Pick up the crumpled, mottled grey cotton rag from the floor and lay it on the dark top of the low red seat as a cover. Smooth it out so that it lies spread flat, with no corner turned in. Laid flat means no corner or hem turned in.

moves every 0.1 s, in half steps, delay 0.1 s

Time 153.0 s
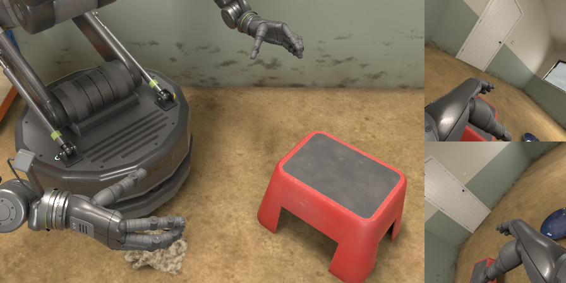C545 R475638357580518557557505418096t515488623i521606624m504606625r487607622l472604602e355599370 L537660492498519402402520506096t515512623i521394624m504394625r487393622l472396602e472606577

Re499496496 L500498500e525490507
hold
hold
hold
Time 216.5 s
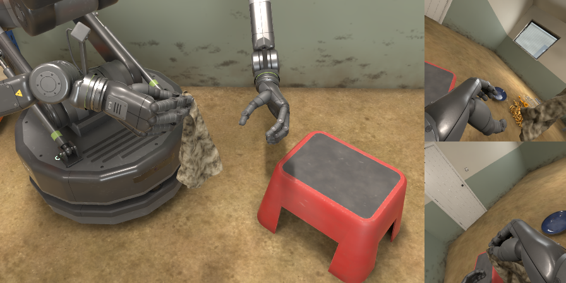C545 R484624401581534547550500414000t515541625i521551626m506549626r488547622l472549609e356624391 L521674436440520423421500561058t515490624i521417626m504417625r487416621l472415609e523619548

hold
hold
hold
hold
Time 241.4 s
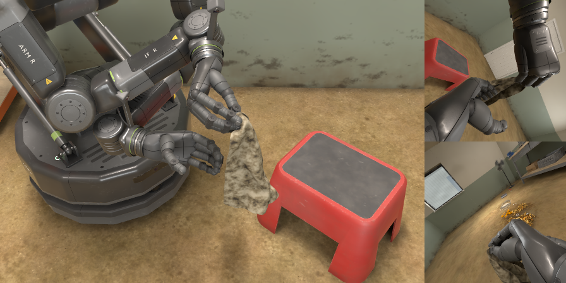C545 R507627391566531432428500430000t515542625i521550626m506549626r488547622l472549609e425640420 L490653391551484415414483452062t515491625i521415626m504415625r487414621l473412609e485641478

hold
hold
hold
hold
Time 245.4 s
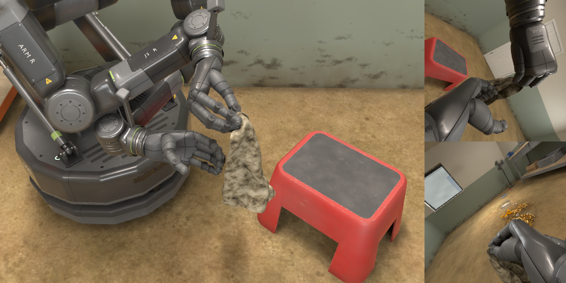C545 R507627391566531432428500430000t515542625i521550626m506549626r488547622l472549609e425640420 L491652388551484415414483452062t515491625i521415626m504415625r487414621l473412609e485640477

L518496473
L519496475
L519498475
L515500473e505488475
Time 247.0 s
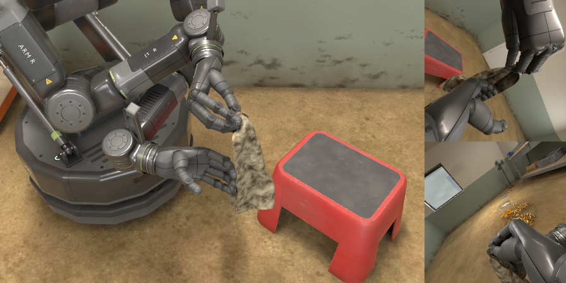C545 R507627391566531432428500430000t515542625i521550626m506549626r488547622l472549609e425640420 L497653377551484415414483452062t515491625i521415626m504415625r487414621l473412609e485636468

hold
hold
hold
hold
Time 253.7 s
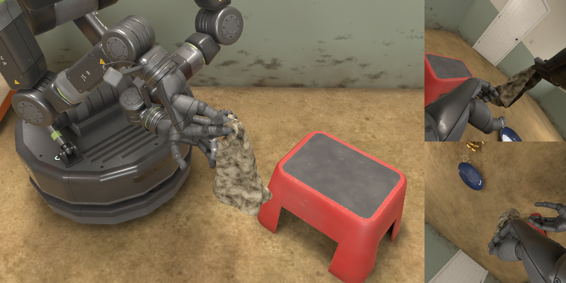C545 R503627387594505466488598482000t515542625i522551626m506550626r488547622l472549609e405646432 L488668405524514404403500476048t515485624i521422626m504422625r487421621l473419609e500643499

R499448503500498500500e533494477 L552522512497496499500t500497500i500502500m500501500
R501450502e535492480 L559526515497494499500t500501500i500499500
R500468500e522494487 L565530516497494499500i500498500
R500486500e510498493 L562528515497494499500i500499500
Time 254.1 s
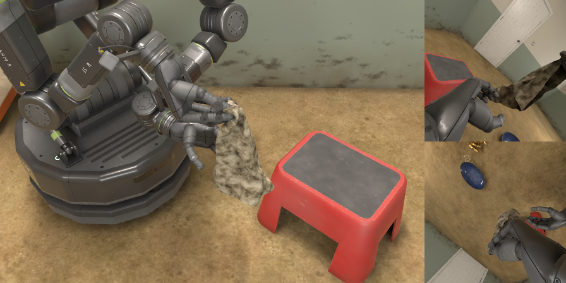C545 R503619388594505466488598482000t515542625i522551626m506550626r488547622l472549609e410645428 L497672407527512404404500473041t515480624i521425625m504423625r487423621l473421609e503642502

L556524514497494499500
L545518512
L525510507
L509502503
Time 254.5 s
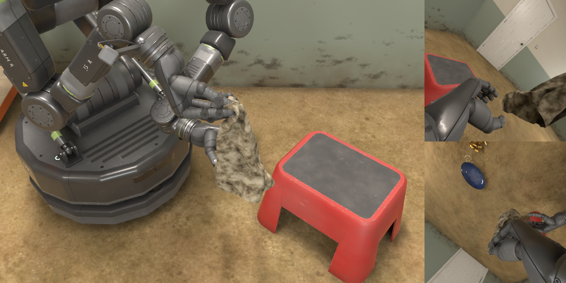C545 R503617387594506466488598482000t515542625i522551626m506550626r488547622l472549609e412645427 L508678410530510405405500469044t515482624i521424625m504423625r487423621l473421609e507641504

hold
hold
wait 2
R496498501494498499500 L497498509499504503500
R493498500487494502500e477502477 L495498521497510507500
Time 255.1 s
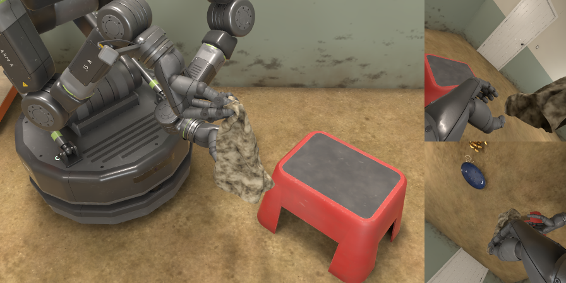C545 R503617387594505466488598482000t515542625i522551626m506550626r488547622l472549609e412645427 L509678411530510405405500469044t515482624i521424625m504423625r487423621l473421609e507641504

R491498501478488503500 L495498535495520513500
R490496502472482502500 L496498544493526517500
R490498502468480503500 L497500551492528520500e554468557
R487498502466480504500 L494500551492530520500e555464552
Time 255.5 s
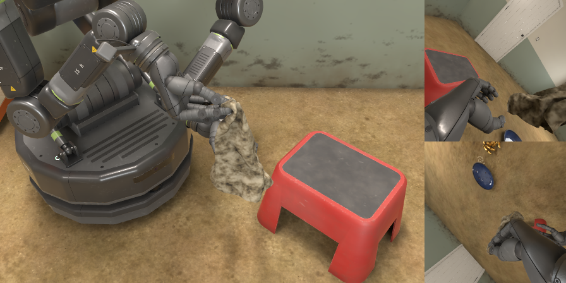C545 R502617388597502475489593466000t515542625i522551626m506550626r488547622l472549609e405645422 L508678418516509402402489483044t515482624i521424625m504423625r487423621l473421609e513638512

R487498502466480504500 L492498537492532520500
R487496502466478504500 L489500527492532523500
R487496499466478504500e452494473 L488500514492530523500
R488496501466480504500e456496489 L486502505493530522500
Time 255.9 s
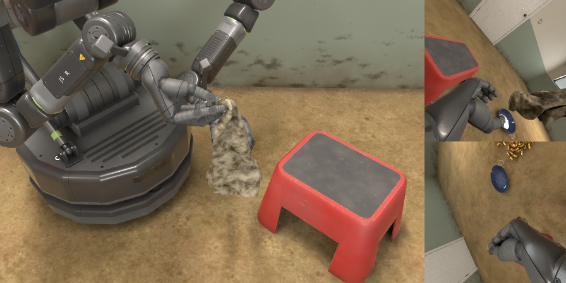C545 R499617389599501488493582443000t515542625i522551626m506550626r488547622l472549609e395645415 L505679425494504400404474505044t515482624i521424625m504423625r487423621l473421609e523631521

R488498501465480502500e457498498 L484500499492532520500
R487496502463480503500e455494485 L486502500493532522500
R486496500466480504500 L487504499493530522500
R488494501466480504500 L486502497492528520500
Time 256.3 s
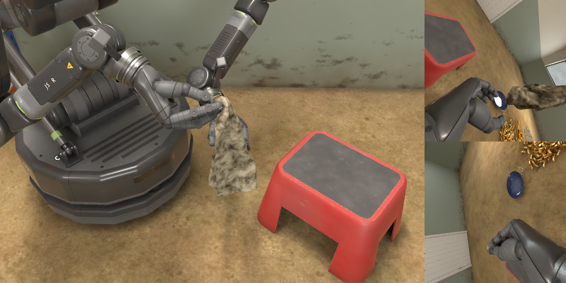C545 R497617389600502502500566425000t514543625i522551626m506550626r488547622l472549609e387644413 L502679425473496404412460526044t515482624i521424625m504423625r487423621l473421609e529626523

R488496501466480504500 L487502499495522513500
R488496501463478503500 L493502500497516509500
R487496502466480504500 L496500501499508506500
R488496501466480504500t507542474
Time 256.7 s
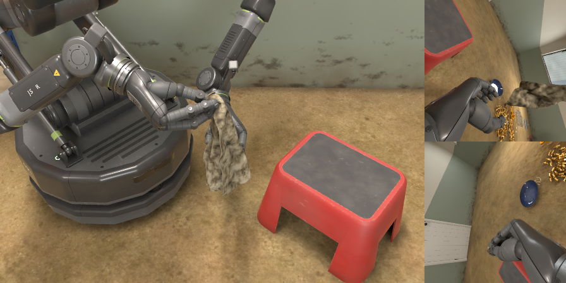C545 R495616390599507515511547412000t514543625i522551626m506550626r488547622l472549609e378640404 L499680425460490409421454540044t515482624i521424625m504423625r487423621l473421609e532624522

R490494502466480504500
R490494502465478502500e465462449
R490494502466478504500e466460451
R488496501466480504500e468460454
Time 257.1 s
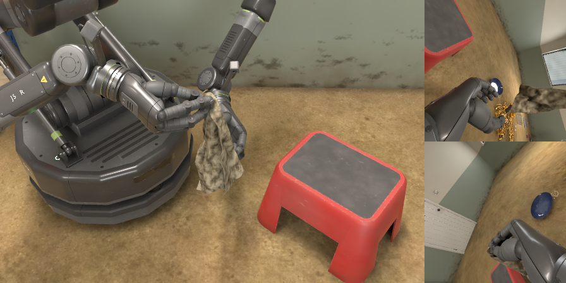C545 R493616391595514527523525406000t514543625i522551626m506551626r488547622l472549609e370634396 L499680425460490409421453540044t515482624i521424625m504423625r487423621l473421609e532624522

R490494502466480504500
R490496502468482503500
R492494503475486503500
R494496502482490503500
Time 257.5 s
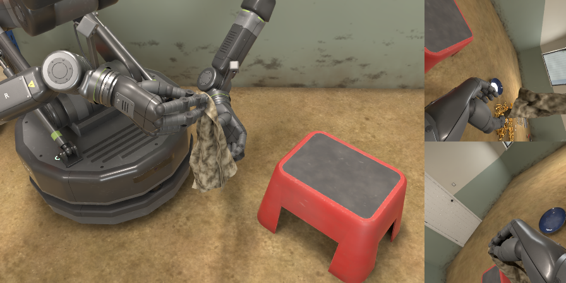C545 R491616391591523535534505406000t514543625i522550626m506551626r488547622l472549609e365626387 L499680425460490409421453540044t515482624i521424625m504423625r487423621l473421609e532624522

R497496502491494501500
hold
hold
hold
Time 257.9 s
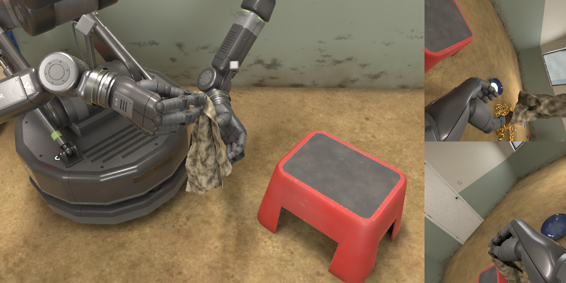C545 R490616391589526536538500407000t514543625i522550626m506551626r488547622l472549609e363624385 L499680425460490409421453540044t515482624i521424625m504423625r487423621l473421609e532624522

hold
hold
hold
hold
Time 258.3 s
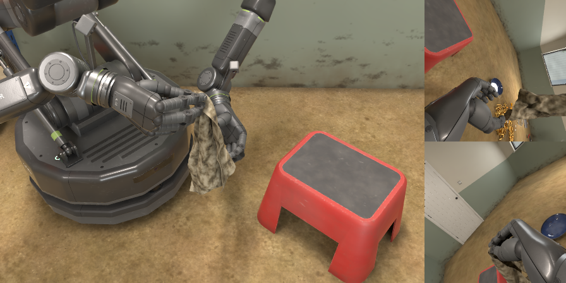C545 R490616391589526536538500407000t514543625i522550626m506551626r488547622l472549609e363624385 L499680425460490409421453540044t515482624i521424625m504423625r487423621l473421609e532624522

hold
hold
hold
hold
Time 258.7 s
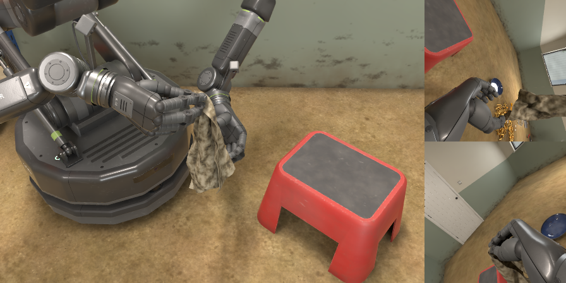C545 R490616391590526536538500407000t514543625i522550626m506551626r488547622l472549609e363624385 L499680425460490409421453540044t515482624i521424625m504423625r487423621l473421609e532623522

hold
hold
R502498499500512500500 L494502487499496498500t500499500i500501500m500501500r500501500l500501500
R504498499500524500500 L489506474499490496500t500496500i500502500
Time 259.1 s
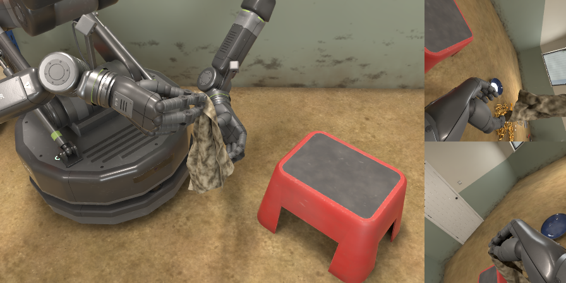C545 R490616391590526536537500407000t514543625i522550626m506551626r488547622l472549609e363624385 L499680425460490409421453540044t515482624i521424625m504423625r487423621l473421609e532623522

R506498498500534500500e541560562 L483510461499484496500t500500501i499500500
R508498497500538500500 L483512458501480494500i500501500
R508498497500536500500 L484510460501482494500t500501500e464532462
R506498498500532500500 L486508466501486494500
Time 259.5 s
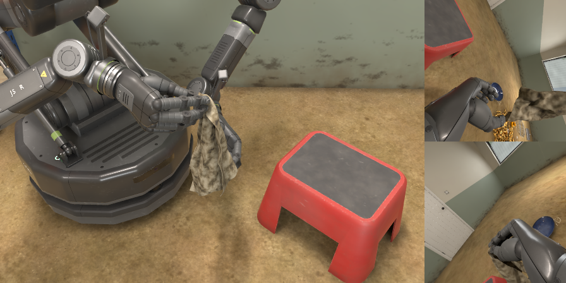C545 R492616390595526515515500401000t514543625i522550626m506551626r488547622l472549609e370634395 L497682417470491405416456531043t515482625i521425625m504424625r487424621l473422609e526629517

L492504481499492496500
R500498500500508500500 L495502493
Li500499500
hold
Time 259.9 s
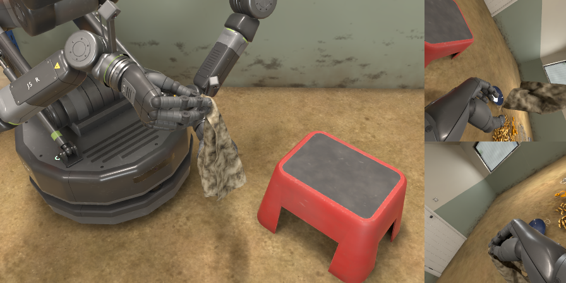C545 R493616389596526504504500400000t514543625i522550626m506551626r488547622l472549609e376639404 L495683413475491404413458527042t515481624i521425625m504424625r487424621l473422609e522633513

hold
hold
hold
hold
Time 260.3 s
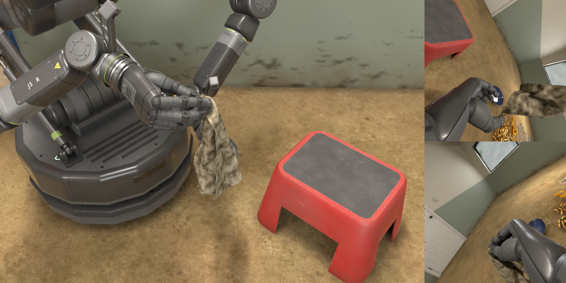C545 R493616389596526504504500400000t514543625i522550626m506551626r488547622l472549609e376639404 L495683413474491404413458527042t515481624i521424625m504424625r487424621l473422609e522633513

hold
hold
hold
hold
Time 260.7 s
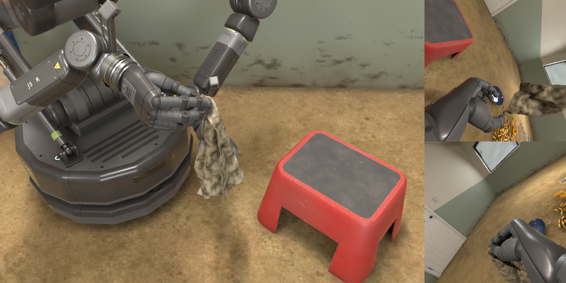C545 R493616389596526504504500400000t514543625i522550626m506551626r488547622l472549609e376639404 L495683413474491404413458527042t515481624i521424625m504424625r487424621l473422609e522633513

hold
hold
hold
hold
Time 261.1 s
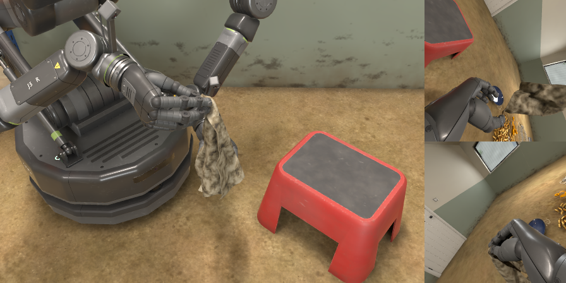C545 R493616389596526504504500400000t514543625i522550626m506551626r488547622l472549609e376639404 L495683413474491404413458527042t515481624i521424625m504424625r487424621l473422609e522633513

hold
hold
hold
hold
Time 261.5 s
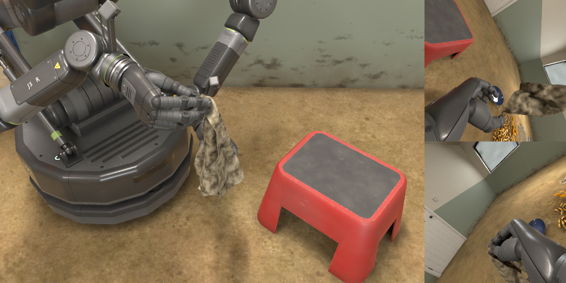C545 R493616389596526504504500400000t514543625i522550626m506551626r488547622l472549609e376639404 L495683413474491404413458527042t515481624i521424625m504424625r487424621l473422609e522633513

hold
hold
hold
hold
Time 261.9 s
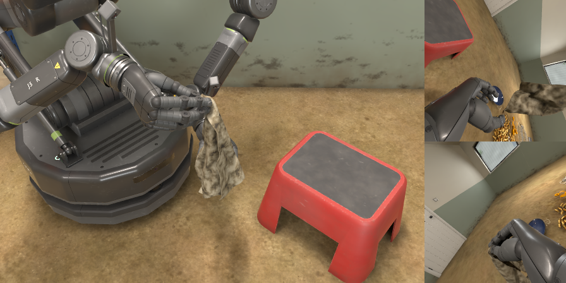C545 R493616389596526504504500400000t514543625i522550626m506551626r488547622l472549609e376639404 L495683413474491404413458527042t515481624i521424625m504424625r487424621l473422609e522633513

hold
hold
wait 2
L494496487t500499500i500502500m500502500r500501500l500501500
L488496472t500495500i500505500m500505500r500505500l500504500
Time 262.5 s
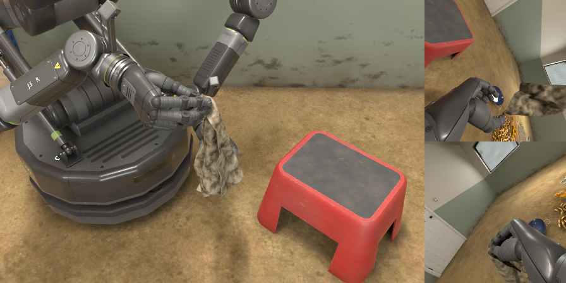C545 R493616389596526504504500400000t514543625i522550626m506551626r488547622l472549609e376639404 L495683413474491404413458527042t515481624i521424625m504424625r487424621l473422609e522633513

L478496454m500505500l500504500
L476496448t500496500i500505500m500505500r500505500l500504500
L477494453t500496500i500505500m500505500r500505500l500504500
L483496465t500496500i500505500m500505500r500505500l500505500
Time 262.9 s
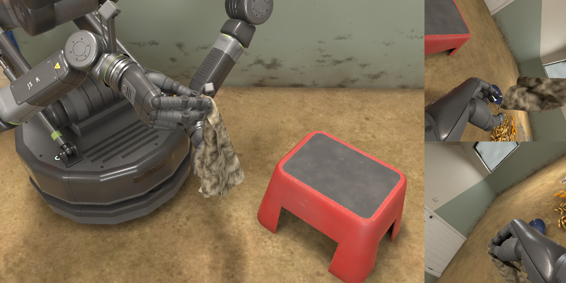C545 R493616389596526504504500400000t514543625i522550626m506551626r488547622l472549609e376639404 L492683405474491404413458527032t515477624i521429625m504430625r487429621l472426609e518635508

L489496481t500496500i500505500m500505500r500505500l500505500e495502479
Lt500496500i500505500m500505500r500505500l500505500
Lt500496500i500505500m500505500r500505500l500505500
Lt500496500i500505500m500505500r500505500l500505500
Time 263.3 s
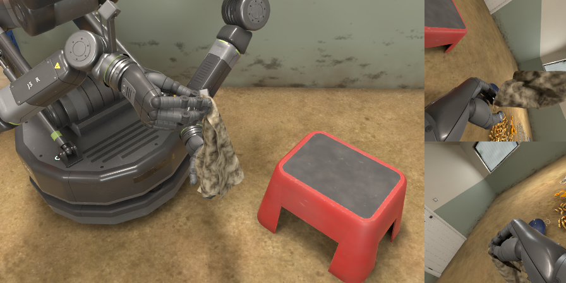C545 R493616389596526504504500400000t514543625i522550626m506551626r488547622l472549609e376639404 L490682401474491404413458527022t515472624i521436625m504436625r487435621l472432609e517636503

Lt500496500i500505500m500505500r500505500l500506500
Lt500495500i500505500m500505500r500505500l500506500
Lt500495500i500505500m500505500r500505500l500506500
Lt499495500i500506500m500505500r500505500l500506500
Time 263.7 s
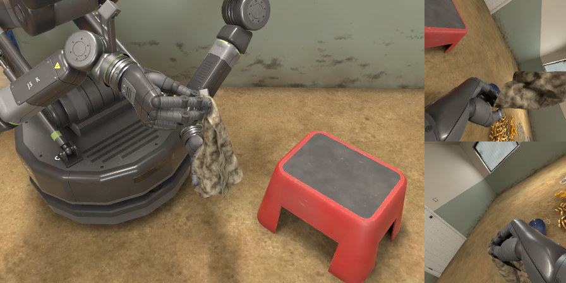C545 R493616389596526504504500400000t514543625i522550626m506551626r488547622l472549609e376639404 L490683401474491404413458527011t516468624i521442626m504442626r487442622l472439609e517636504

Lt499495500i500506500m500506500r500505500l500506500
Lt500495500i500506500m500506500r500505500l501506500
Lt500495500i500506499m500506500r500505500l501506500
L501496502t500494500m500505500r500505500
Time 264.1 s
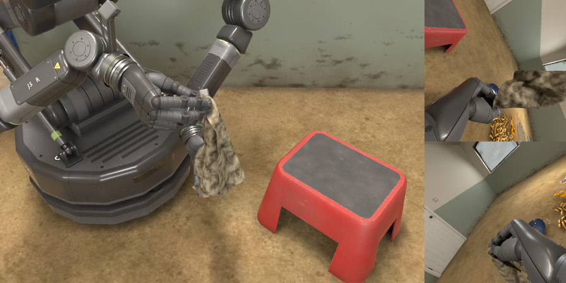C545 R493616389596526504504500400000t514543625i522550626m506551626r488547622l472549609e376639404 L490683401474491404413458527000t515462625i521448626m504449626r487448622l472446610e517636504

R491500497500496500500 L511490512502504496500t500492499m500504499
R480504492498492501500e463478472 L522480524503506491500t501489497i499506498m500504498
R465508485498486501500e434462458 L539466541505512482500t503473488i498515494m501509495
R454514483498482501500e416446453 L548454552507516475500t505460478i497523489m502513493l500501500
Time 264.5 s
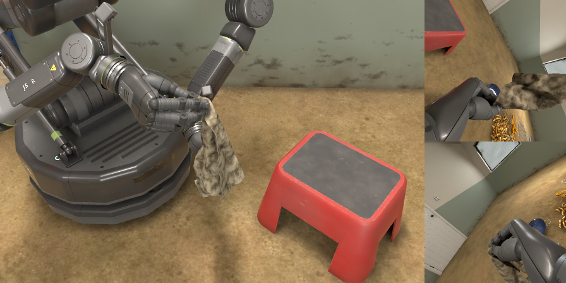C545 R491616388596526506506500400000t514543625i522550626m506551626r488547622l472549609e373638402 L492681403472493404413460528000t515461626i522449626m504451627r487453622l473450610e520634506

R445522480499480503500 L559442561508518473500t506456473i495526487m502514492
R442530479499478503500 L561432563508518473500i494524487m502513492
R441540482499478503500 L561424563507518471500i496525487
R446548486499478503500 L556418556508518473500e562406564
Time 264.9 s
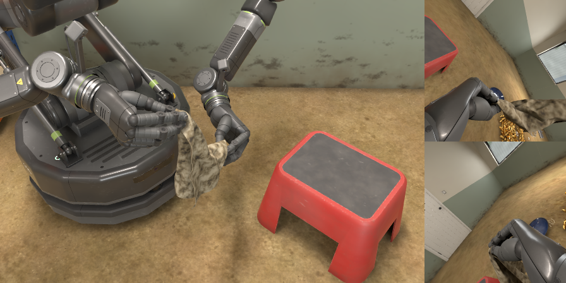C545 R481621385594528519520500402000t514543625i522550626m506551626r488547622l472549609e355625394 L502671415461505408411474536000t513457624i522450625m503452626r487453622l473451610e534622519

R451554493499478503500 L551410549508518473500e555400562
R456558496499478503500 L548404545508518473500e545398564
R463556503499480503500 L538408537508518473500e528406561
R471550508498480501500 L529416528506516474500t508460475e516416555
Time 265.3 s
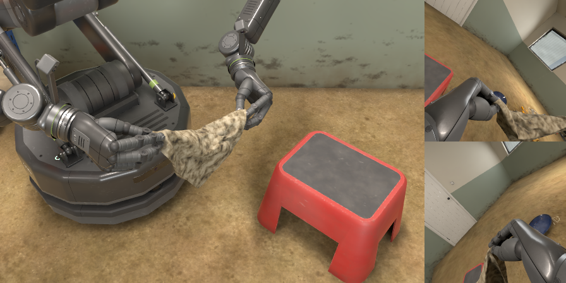C545 R471632383590530533534500406000t514543625i522550626m506551626r488547622l472549609e342614393 L512655425453519414412488546000t513457624i522450625m504451627r487453622l473451610e545602532

R481536508498484501500 L519434521505514479500e509436540
R487526506501488502500 L513454515504510485500
R493512505 L506476508
R497502502500498500500
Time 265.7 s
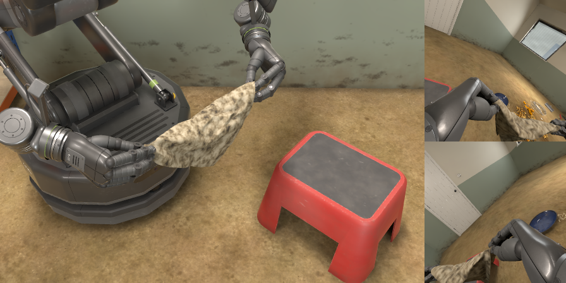C545 R467640385585531543545500411000t514543624i522550626m506551626r488547622l472549609e339612394 L517642430448530420416499554000t513456624i522451625m504451627r487453622l473451610e548588542

hold
hold
hold
hold
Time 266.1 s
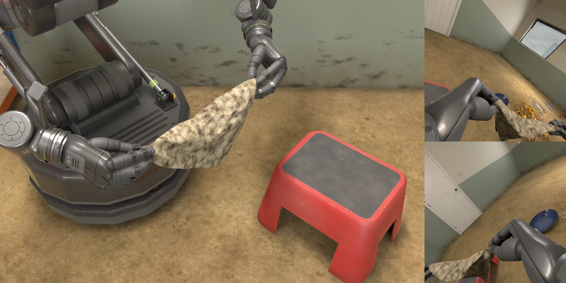C545 R466641385585531543545500411000t514543624i522550626m506551626r488547622l472549609e338612395 L517641430448531420416500554000t513456624i522451625m504451627r487453622l473451610e547588542

hold
hold
hold
hold
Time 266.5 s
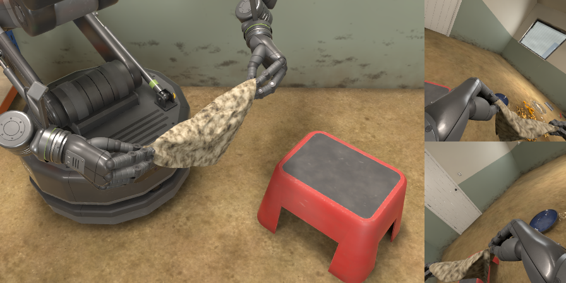C545 R466641385585531543545500411000t514543624i522550626m506551626r488547622l472549609e338612395 L517641430448531420416500554000t513456624i522451625m504451627r487453622l473451610e547588542

hold
hold
hold
hold
R504494502500504500500 L508510490
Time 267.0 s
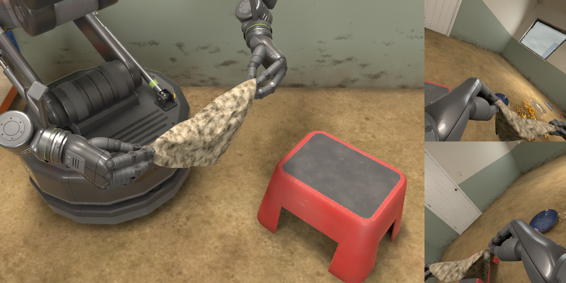C545 R466641385585531543545500411000t514543624i522550626m506551626r488547622l472549609e338612395 L517641430448531420416500554000t513456624i522451625m504451627r487453622l473451610e547588542

R511488502500508500500 L518528477497498499500
R519482504500514500500 L530550462494498502500
R522480504500520500500 L537564452493496505500
R526478506500522500500 L539574444493496505500
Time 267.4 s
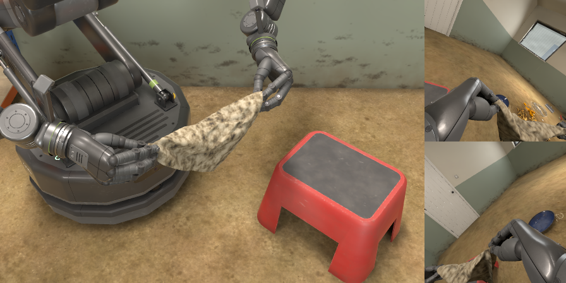C545 R469639385587531537539500408000t514543625i522550626m506551626r488547622l472549609e340614395 L521648425449528419416500554000t513456624i521451625m504451627r487453622l473451610e548592538

R529474507500524500500 L534576437495494503500e495560426
R532472507500526500500e542550522 L523578431495494503500e488564416
R532472507500528500500e551556531 L512574426492494503500e480566412
R535472505499528498500e561562538 L496574425492494503500
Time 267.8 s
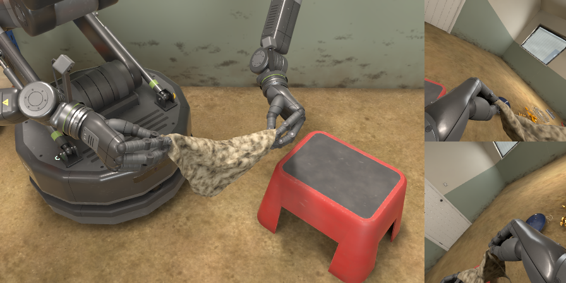C545 R475634385593531522523500403000t514543625i522550626m506551626r488547622l472549609e346622399 L527663412450523416414500551000t513456624i521451625m504451627r487453622l473451610e547604524

R539470507499530498500e572566547 L484570424491494504500
R540470509500532500500 L465564422492494506500
R542466508500534500500 L451558427492492506500
R543466509500534500500 L432546438492492506500
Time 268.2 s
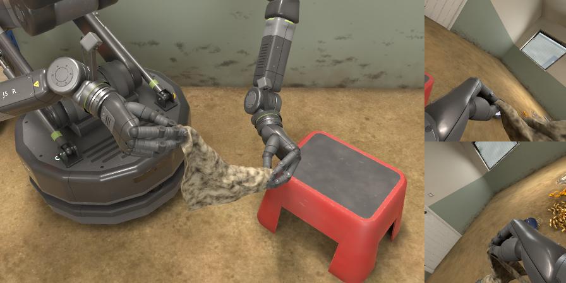C545 R483628386595531502502500400000t514543625i522550626m506551626r488547622l472549609e359635408 L523677396452516413412500548000t513456624i521451625m504451627r487453622l473451610e539618506

R542466508500534500500 L424534453492492506500
R535472508500528500500e593532550 L431520467493494505500e448538460
R525480505500520500500 L449510479e463524472
R513488501 L474504491497498499500e481510484
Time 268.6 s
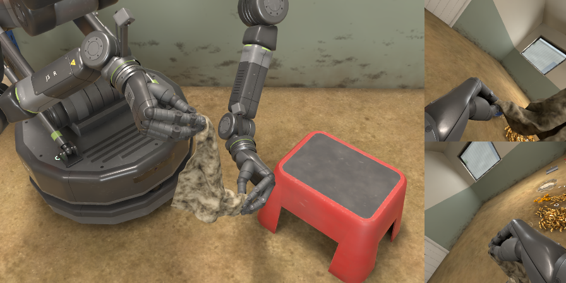C545 R491623386593531482481500402000t514543625i522550626m506551626r488547622l472549609e380644422 L510683387456509411410500544000t513456624i521451625m504451627r487453622l473451610e526629495

R503494501500504500500 L491500497
hold
L500496500
hold
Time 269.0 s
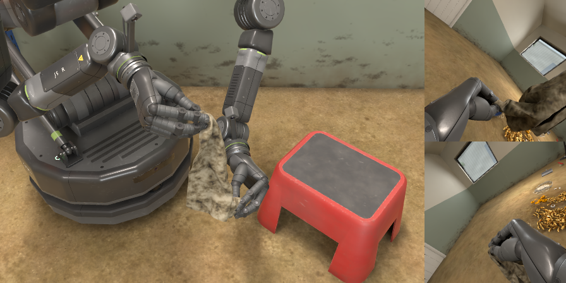C545 R492622386593531479478500403000t514543625i522550626m506551626r488547622l472549609e384645424 L508684386456508410410500544000t513456624i521451625m504451627r487453622l473451610e524630492

hold
hold
hold
hold
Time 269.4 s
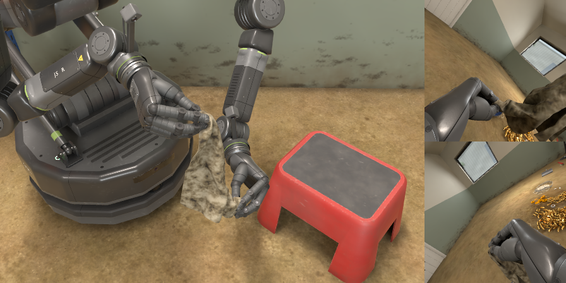C545 R492622386593531479478500402000t514543625i522550626m506551626r488547622l472549609e384645424 L508684386456509410410500544000t513456624i521451625m504451627r487453622l473451610e524630493

hold
hold
hold
hold
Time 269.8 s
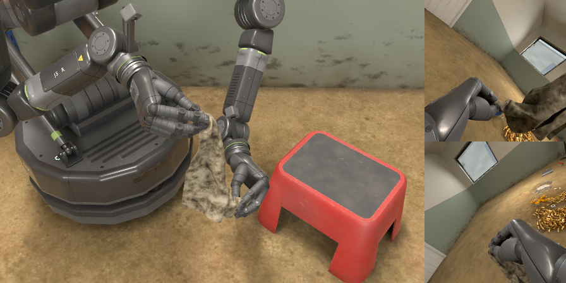C545 R492622386593531479478500402000t514543625i522550626m506551626r488547622l472549609e384645424 L508684386456509410410500544000t513456624i521451625m504451627r487453622l473451610e524630493

hold
hold
hold
hold
